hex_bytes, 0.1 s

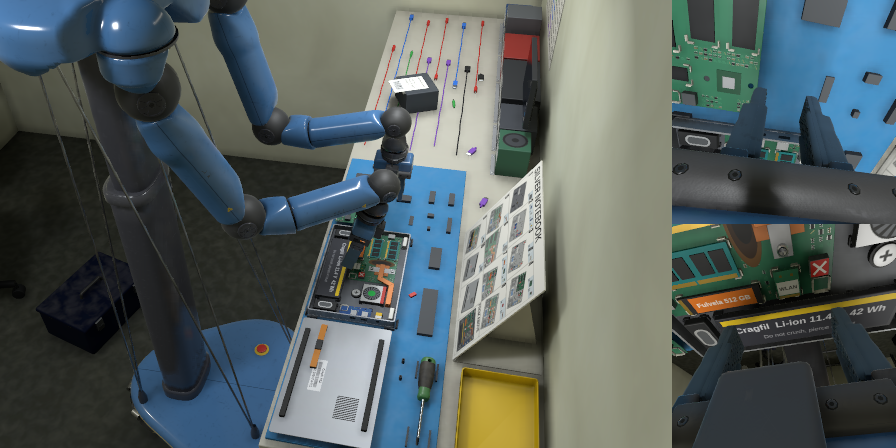R 26 1188 1219, -31 95 6, -20 0 -98, 84. L 135 1168 1409, 0 100 0, 98 0 -20, 32. Base. Camera 1259, -1 67 74, 100 1 0

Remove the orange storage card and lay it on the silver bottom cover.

8107348057F97997FD1BB800800800800800800A77800800800
